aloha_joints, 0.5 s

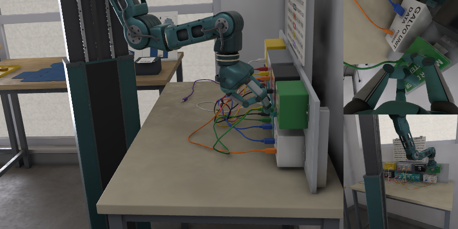R joints -39 19 84 -4 -103 -25, 449 325 165, 33 53 -78, 33 72 62, 24, tips 0 30 106, 14 8 150, -13 7 149. Torso joints 843. Base. Camera 1416 -243 554, -90 29 -33, 33 94 -7
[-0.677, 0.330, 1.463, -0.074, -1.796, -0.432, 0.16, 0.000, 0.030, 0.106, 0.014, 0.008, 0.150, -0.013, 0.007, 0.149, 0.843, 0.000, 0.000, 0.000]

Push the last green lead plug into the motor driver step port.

[-0.695, 0.394, 1.361, -0.074, -1.763, -0.407, 0.06, 0.000, 0.030, 0.106, -0.004, -0.003, 0.139, 0.004, -0.002, 0.139, 0.843, 0.000, 0.000, 0.000]
